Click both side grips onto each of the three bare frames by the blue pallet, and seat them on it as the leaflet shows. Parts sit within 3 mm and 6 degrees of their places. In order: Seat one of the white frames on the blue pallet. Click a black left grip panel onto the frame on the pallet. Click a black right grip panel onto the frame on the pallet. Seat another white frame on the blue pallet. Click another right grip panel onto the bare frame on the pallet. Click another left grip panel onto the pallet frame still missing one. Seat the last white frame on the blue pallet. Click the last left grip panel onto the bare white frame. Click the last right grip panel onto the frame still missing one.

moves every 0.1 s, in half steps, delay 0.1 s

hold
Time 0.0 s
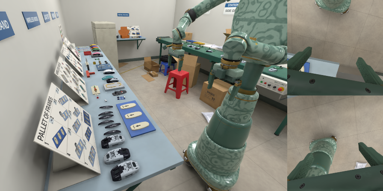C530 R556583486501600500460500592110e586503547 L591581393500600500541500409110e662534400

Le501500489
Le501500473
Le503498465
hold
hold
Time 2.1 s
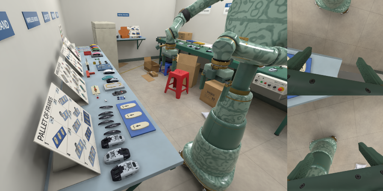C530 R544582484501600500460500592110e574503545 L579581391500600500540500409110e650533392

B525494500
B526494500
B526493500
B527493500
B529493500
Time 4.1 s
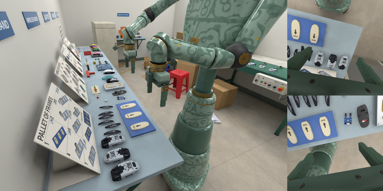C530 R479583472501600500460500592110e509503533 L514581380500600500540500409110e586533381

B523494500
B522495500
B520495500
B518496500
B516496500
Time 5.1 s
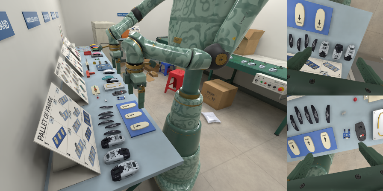C530 R459583469501600500460500592110e489503530 L494581376500600500540500409110e565533378

B503499500
hold
hold
hold
hold
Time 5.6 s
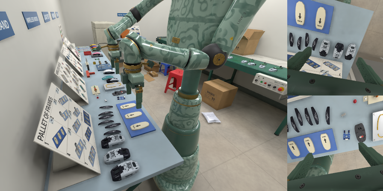C530 R457583469501600500460500592110e487503530 L492581376500600500540500409110e564533377

hold
R500478500 L498490490500518500489
R502454501 L495480479500538500477
R500428500 L492472468500558500500
R501410498 L490468463500576500489
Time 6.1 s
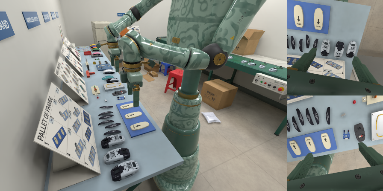C530 R457578469501600500460500592110e486501531 L492579374500600500527500404087e563533375

R501394498 L491466461500588500500
R503388499 L491466461500592500500
R502394501 L491468466500594500500
R502404501 L493468467500596500500
R502418501 L493470467500596500500
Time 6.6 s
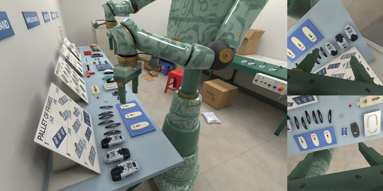C530 R457550469500600500460500591110e483488536 L489570364500600500448500414076e559528361

R500438500 L492470468500594500500
R500464500 L492470468500594500500
L492470468500596500500
L490470468500596500500
L491470466500596500500e490480476
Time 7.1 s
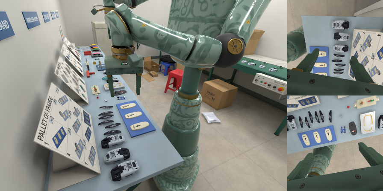C530 R457536469501600500460500592110e481482537 L487562356500600500402500480076e556521349

L491470466500594500500e490482481
L491466466500594500500e489478478
L491464466500590500500e489476478
L490466463500584500500e490478481
L493470467500566500500e490480485
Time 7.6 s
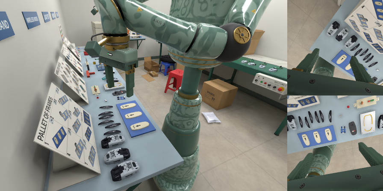C530 R457537469501600500460500592110e481482537 L484554347500600500423500564076e553515343

L493476476500546500500
L496486486500526500500
L500496496
hold
hold
